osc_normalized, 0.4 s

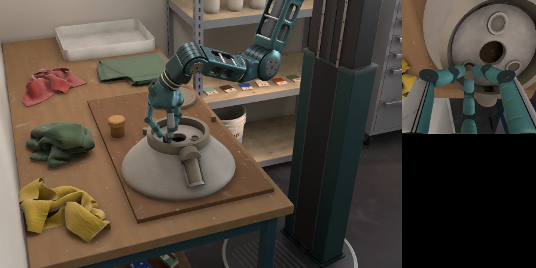R 526 3 953, 1 0 -100, -76 65 -1, 14, tips 0 -16 152, 12 7 152, -13 8 152. Base. Camera 1088 1117 1673, -45 -74 -50, -86 52 0

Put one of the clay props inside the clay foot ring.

[0.003, 0.001, -0.039, 0.000, 0.000, 0.000, 0.80, 0.000, -0.035, 0.014, 0.051, 0.032, 0.025, -0.052, 0.032, 0.025, 0.000, 0.000, 0.000]
